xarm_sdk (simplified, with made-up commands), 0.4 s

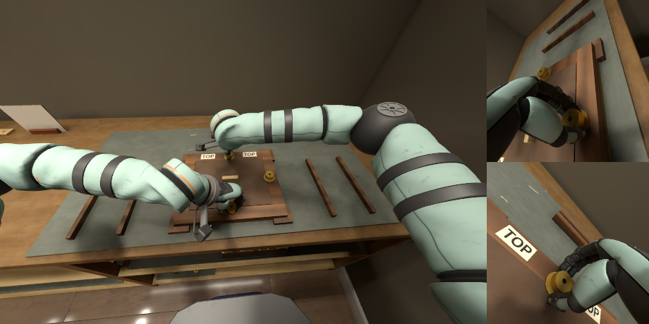R 583 -2 54, 0 -1 -100, 100 -5 0, 32, tips 12 17 105, 20 61 105, 5 62 105. L 384 -1 52, -1 1 -100, -53 84 1, 20, tips 13 -23 105, 20 -56 106, 5 -56 105. Base. Camera 184 -7 461, 66 -8 -75, -9 -100 2
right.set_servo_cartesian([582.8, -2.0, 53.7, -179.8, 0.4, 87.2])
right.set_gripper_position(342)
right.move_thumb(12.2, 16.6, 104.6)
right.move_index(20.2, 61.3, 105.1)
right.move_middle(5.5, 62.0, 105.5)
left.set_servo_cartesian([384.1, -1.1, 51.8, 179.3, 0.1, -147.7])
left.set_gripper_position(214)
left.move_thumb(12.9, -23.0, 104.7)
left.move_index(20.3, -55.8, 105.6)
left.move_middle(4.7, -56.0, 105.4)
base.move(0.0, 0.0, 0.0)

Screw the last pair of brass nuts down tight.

right.set_servo_cartesian([582.5, -2.7, 53.1, -179.4, 0.1, 132.7])
right.set_gripper_position(344)
right.move_thumb(12.3, 16.3, 104.6)
right.move_index(20.2, 61.5, 105.1)
right.move_middle(5.5, 62.1, 105.5)
left.set_servo_cartesian([384.3, -1.8, 51.3, 179.4, -0.1, -199.0])
left.set_gripper_position(54)
left.move_thumb(14.0, -38.3, 100.6)
left.move_index(19.1, -47.7, 103.6)
left.move_middle(4.8, -49.6, 102.6)
base.move(0.0, -0.1, 0.0)
